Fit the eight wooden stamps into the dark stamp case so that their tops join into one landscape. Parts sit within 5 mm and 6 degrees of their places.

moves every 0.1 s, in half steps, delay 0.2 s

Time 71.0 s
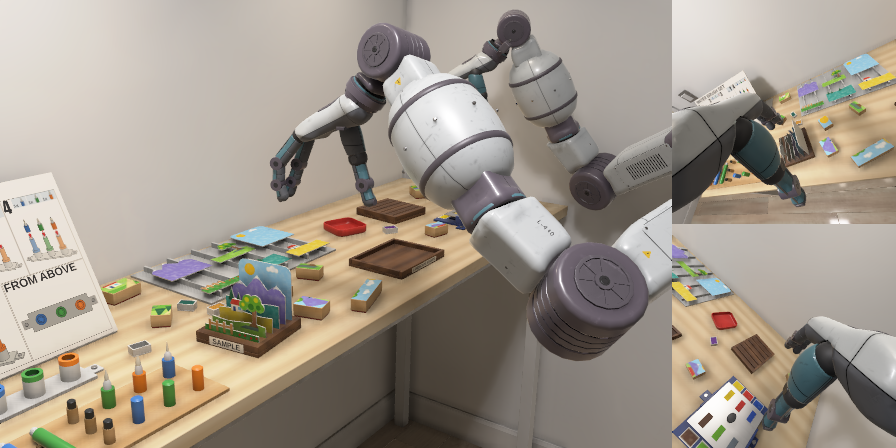C517 R579574727500600500407500537119t521486652i530630654m506630655e667612713 L496574546500600500593500463119t522514652i530370654m506370654e576586461

hold
B501501500
B503505500
B506510500
B510515500
B513520500
B516525500
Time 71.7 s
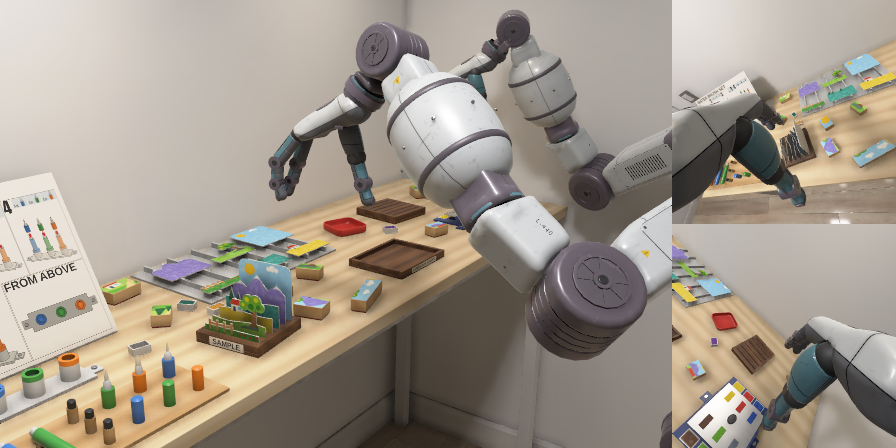C517 R577574726500600500407500538119t521486652i530630654m506630655e664612711 L495574545500600500593500463119t522514652i530370654m506370654e573586459

B518529500
B521532500
B523535500
B524538500
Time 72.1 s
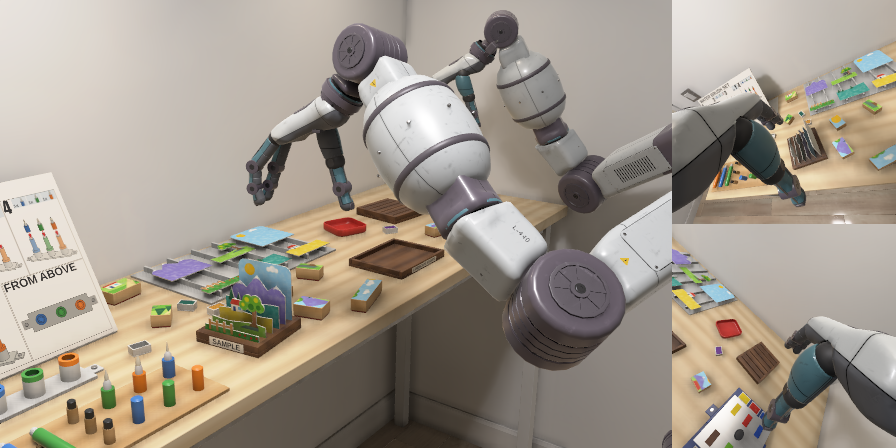C517 R567574718500600500407500537119t521486652i530630654m506630655e653612703 L484574537500600500593500463119t522514652i530370654m506370654e562586452

B525540500
B526541500
B526541500
B526540500
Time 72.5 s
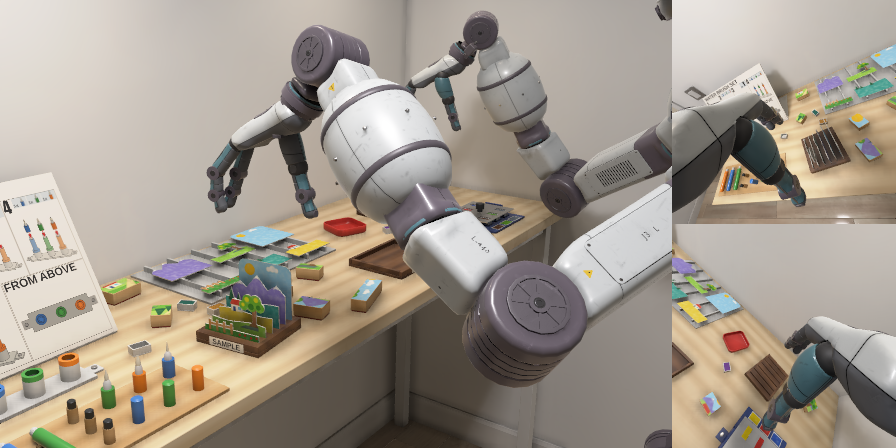C517 R552574708500600500407500537119t521486652i530630654m506630655e638612692 L469574527500600500593500463119t522514652i530370654m506370654e547586441

B525539500
B524537500
B522535500
B520532500
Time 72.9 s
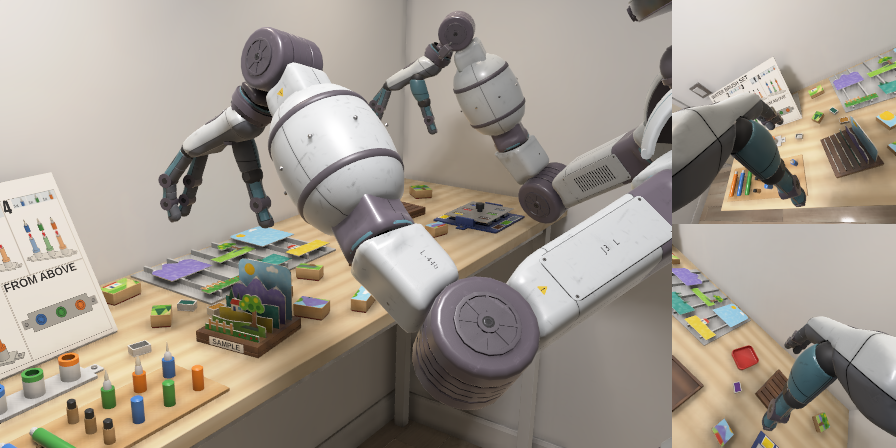C517 R536574697500600500407500537119t521486652i530630654m506630655e623612682 L454574515500600500593500463119t522514652i530370654m506370654e532586430

B518529500
B516525500
B513520500
B510515500
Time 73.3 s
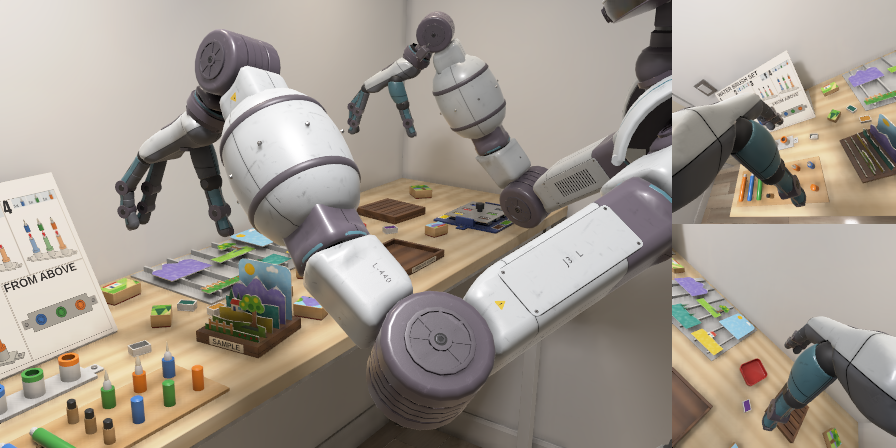C517 R524574688500600500407500537119t521486652i530630654m506630655e611612673 L442574507500600500593500463119t522514652i530370654m506370654e520586422

B506510500
B503505500
hold
hold
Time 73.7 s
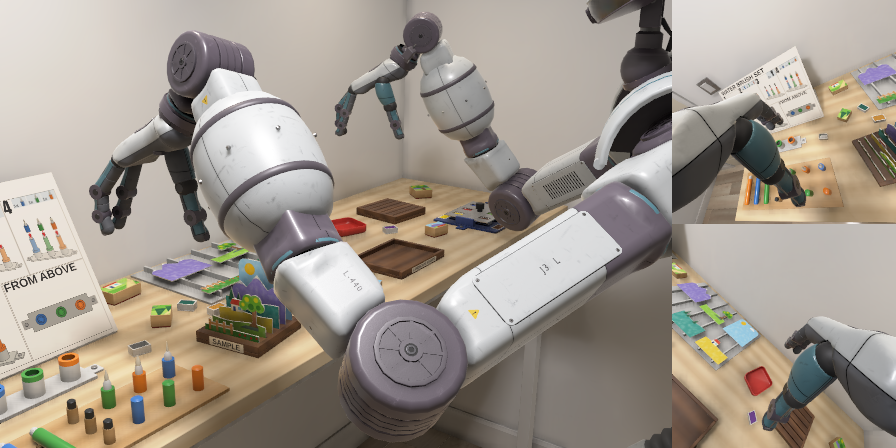C517 R519574684500600500407500537119t521486652i530630654m506630655e607612670 L436574503501600500593500463119t522514652i530370654m506370654e516586418

hold
hold
hold
hold
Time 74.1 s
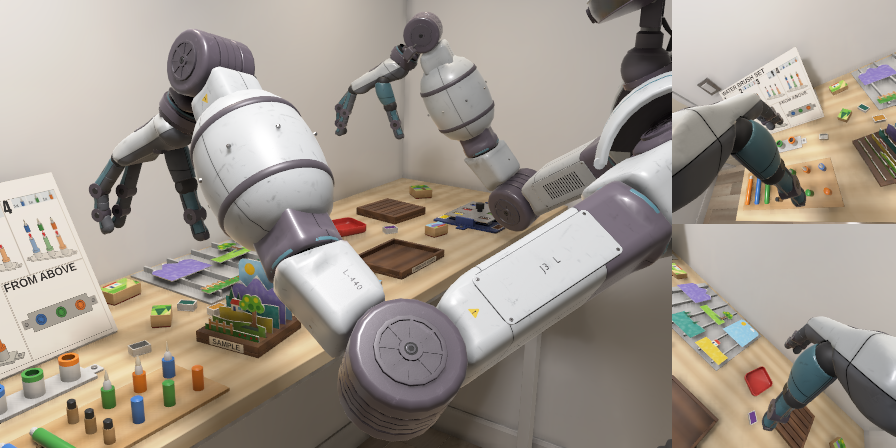C517 R519574684500600500407500538119t521486652i530630654m506630655e607612670 L437574503500600500593500463119t522514652i530370654m506370654e516586419

hold
hold
Re509494509
Re530482527
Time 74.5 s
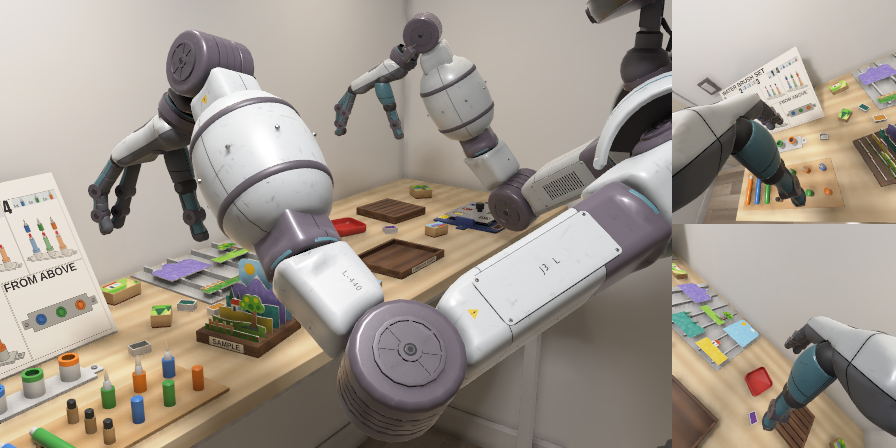C517 R519574684500600500407500537119t521486652i530630654m506630655e607612670 L436574503500600500593500463119t522514652i530370654m506370654e516586418

Re551468543
Re561458549
Re562454548
Re561450546
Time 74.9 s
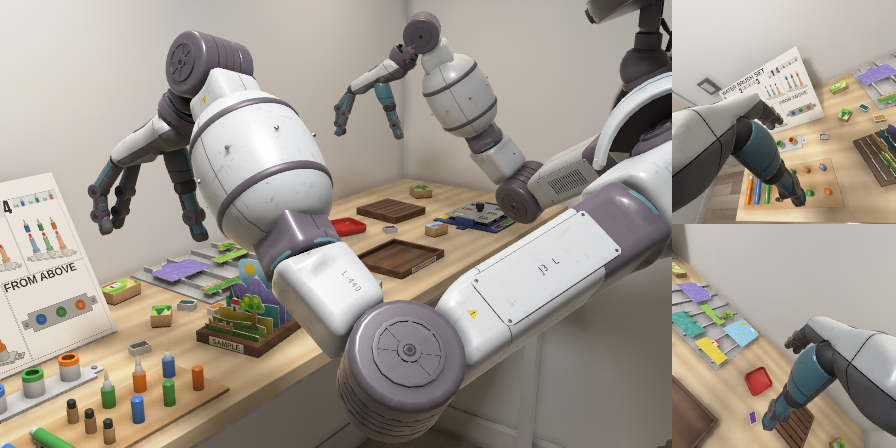C517 R519574684500600500407500537119t521486652i530630654m506630655e615606677 L436574503500600500593500463119t522514652i530370654m506370654e516586418

Re560448545
Re556444540
R500498500e555440539
Re553438535
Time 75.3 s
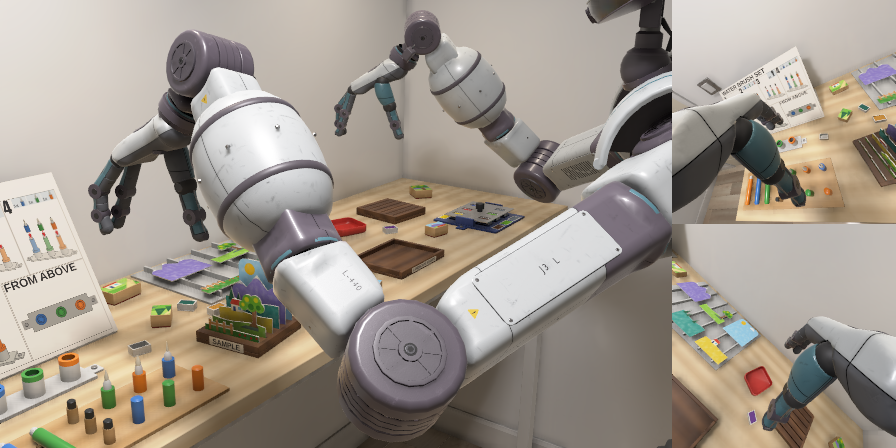C517 R519574684501600500407500537119t521486652i530630654m506630655e626596686 L436574503500600500593500463119t522514652i530370654m506370654e516586418

Re551438531
Re549436528
Re545438524
Re541440521
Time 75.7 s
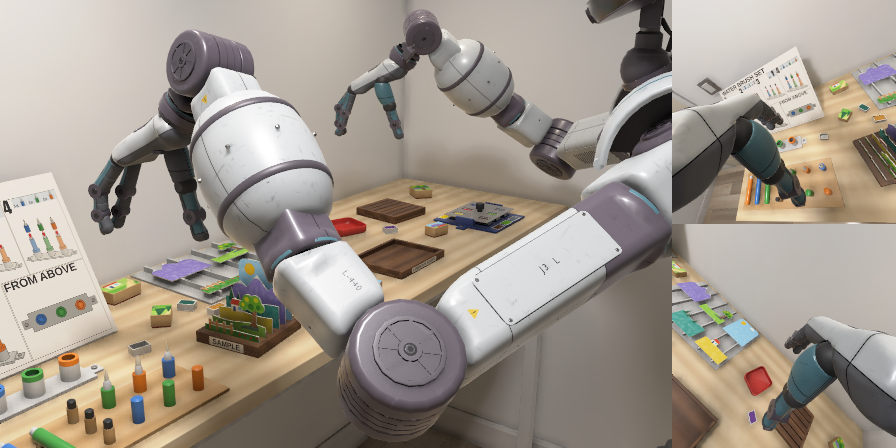C517 R519574684501600500407500537119t521486652i530630654m506630655e636583692 L436574503500600500593500463119t522514652i530370654m506370654e516586418

Re537440518
Re530454513
hold
hold
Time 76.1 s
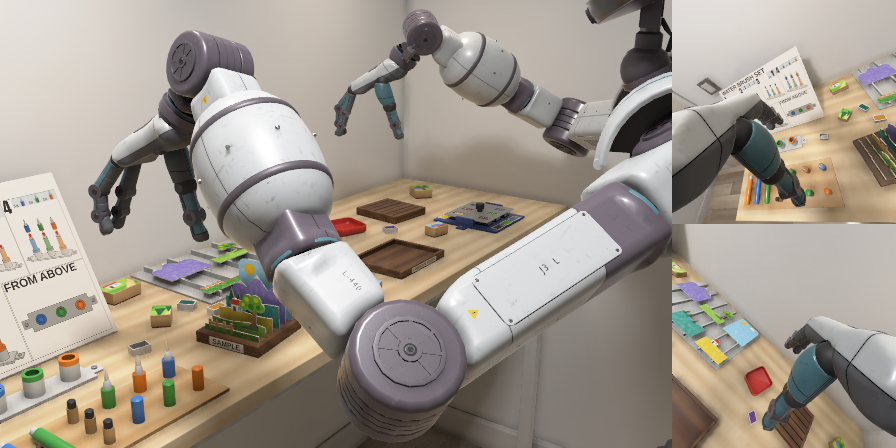C517 R519574684500600500407500537119t521486652i530630654m506630655e643572696 L436574503500600500593500463119t522514652i530370654m506370654e516586418

hold
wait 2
R494508485t500501500i500499500m500499500 L499504507500492500500t500499500i500501500m500501500
R485518467t500504501i500496501m500495500 L496512518500482500500t500496501i500504501m500505500
R471536438500498500500t500507501i500493501m500492500 L491524534500466500500t500493501i500507501m500508500
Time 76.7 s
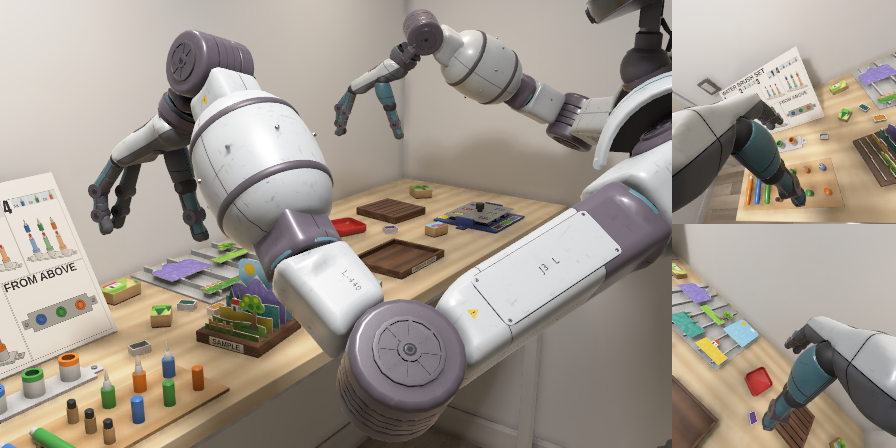C517 R519574684500600500407500537119t521486652i530630654m506630655e643571696 L436574503500600500593500464119t522514652i530370654m506370654e516586419

R459550415t500509501i500491501m500490500 L485534549500450500500t500491501i500509501m500510500
R450562395500496500500t500510500i500490500m500490500e439538483 L484540559500440500500t500490500i500510500m500510500
R447564390500496500500t500511500i500490500m500490500e431540478 L484542563498436501500t500489500i500510500m500511500
R447564385500496500500t500511500i500490500m500489500e427542474 L484542563498434501500t500489500i500510500m500511500
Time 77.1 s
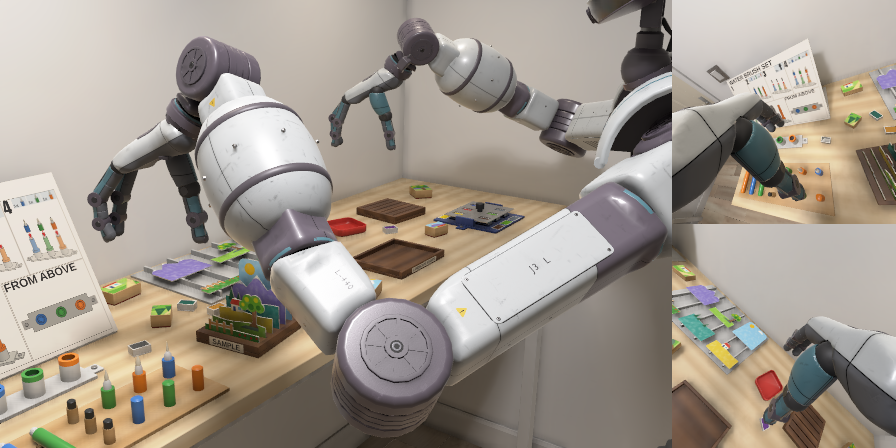C517 R513581670500600500407500537104t522495653i530620655m506621654e634578693 L435579510501600501599500489105t522505653i530380655m506379654e511589429

R450562386500496500500t500511500i500490500m500489500 L485540565498434501500t500489500i500510500m500511500e464502592
R454558393t500511500i500489500m500489500 L488540561498440501500t500489500i500511500m500511500e461452555
R458552405500496500500t500504500i500499500m500499500 L488536554498444501500t500489500i500510500m500510500e459396520
R460548410t500499500i500501500m500499500 L488530545498448501500t500492500i500504500m500503500e458366511
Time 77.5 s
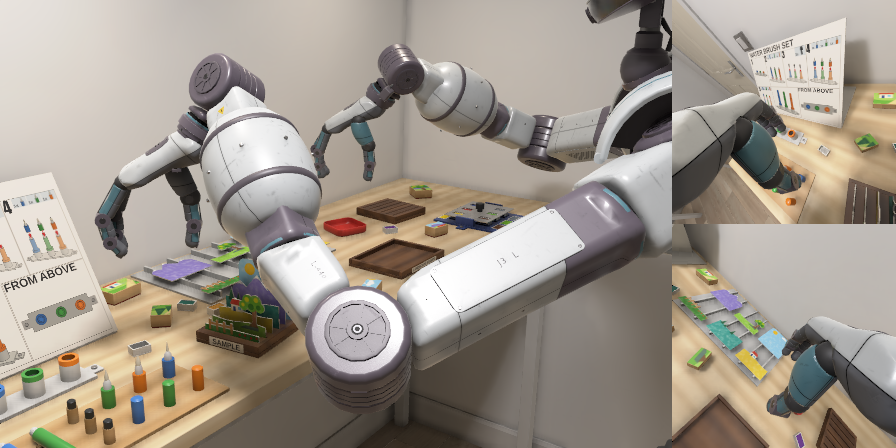C517 R502594648500600500406500534077t522509653i530606655m506607654e619586688 L432588523501600501594499534077t522491653i530393655m506393654e504589445

R460550410t500501500i500499500m500497500 L488532545500448500500t500501500i500499500m500501500e462372527
R458552409501498502500t500503500 L487534548502448499500t499500500i500502500m500502500e466384550
R459558411501496502500i500496500 L484538554502442499500t500497500i500503500m500502500e469390573
R462564416t500509500i500495500m500497500 L484540559500438500500t501485499i500511499m500505499e473400594
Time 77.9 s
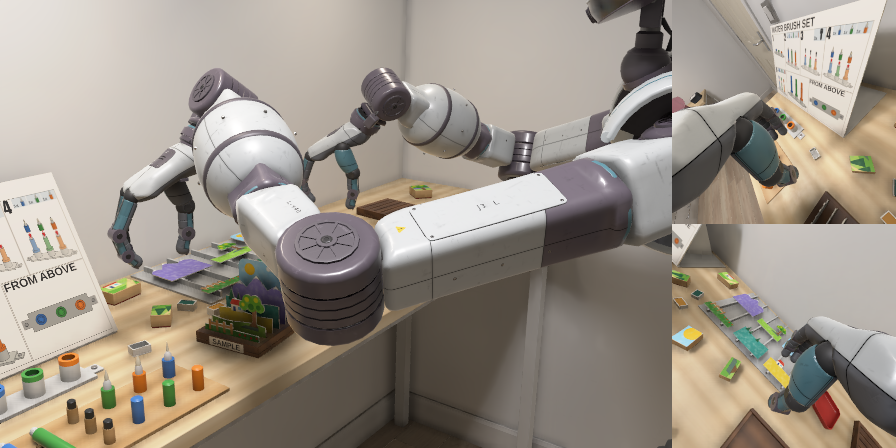C517 R494604630500600500406500533071t522512653i530604655m506603655e606593680 L429594533500600500576500565065t522484653i530399655m506399654e497564451

R472562440t499500500i500500499m500499500 L483540561500434500500t500499500i500501500m500501500e478416614
R484550466t500499500i500500499 L484540563500434500500e487438623
R495536487i500501500m500501500 L484538563500434500500t499506500e493458634
R500524496t500499500 L487538564498436501500e502474638
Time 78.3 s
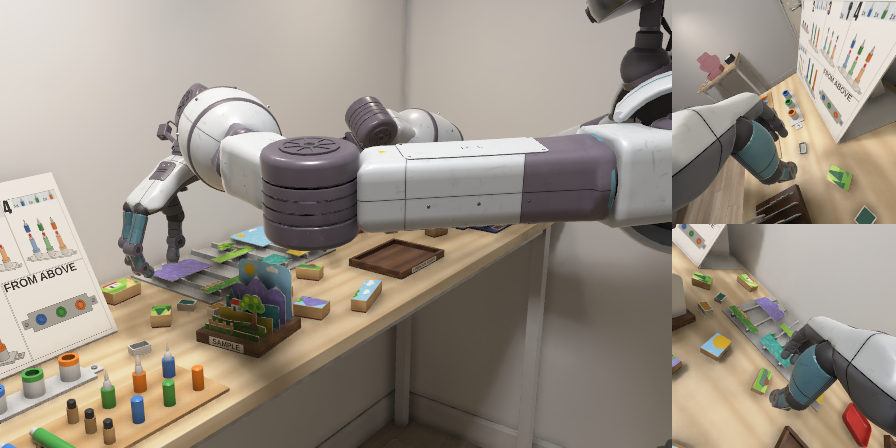C517 R487616615500600500405500531063t521517653i530601654m506600655e599600673 L426603544501600500541499591053t522478653i530405655m506403654e492547472

R501514502 L488546557498440501500e509494629
R499502503 L486546551499448503500e512512619
R500502500 L490550533500464500500e513518586
L494546519500480500500e510512556
